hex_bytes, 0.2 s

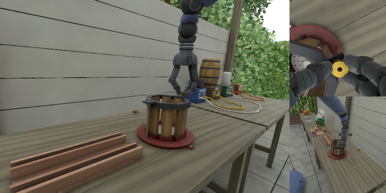R 184 107 693, 4 100 1, 99 -4 16, 15, tips 0 -19 176, 15 18 177, -15 19 178. Base. Camera 297, 1 20 98, 100 -6 0

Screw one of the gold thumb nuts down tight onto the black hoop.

8068018027FC7C8CB9FFB8007F68108008008008007ED7EF800800800
